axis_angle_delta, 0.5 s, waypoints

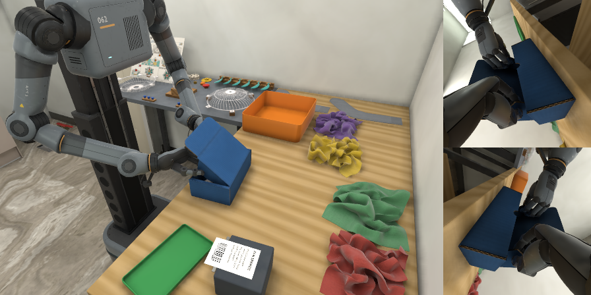R 494 -139 102, 97 -1 -23, 6 98 21, 0, tips 17 44 121, 24 57 124, 6 59 123, -14 60 120. L 474 47 100, 95 23 -22, -28 94 -22, 0, tips 17 -43 121, 24 -57 124, 6 -58 123, -14 -58 119. Base. Camera 894 -687 639, -42 72 -55, 88 48 -4

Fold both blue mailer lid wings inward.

right position: 0.1 0.1 -0.2; rotation: 0.14 0.98 -0.13 0.7; thumb: 0.5 1.9 -0.9; index: -0.1 -1.4 -0.6; middle: 0.0 -0.2 -0.1; ring: 0.0 0.1 0.1
left position: 0.0 0.2 -0.5; rotation: 0.14 0.97 -0.21 0.7; thumb: 0.0 0.1 0.0; index: 0.0 -0.2 0.0; middle: 0.0 -0.2 0.0; ring: 0.0 0.0 0.0
base: 0.0 0.0 0.0
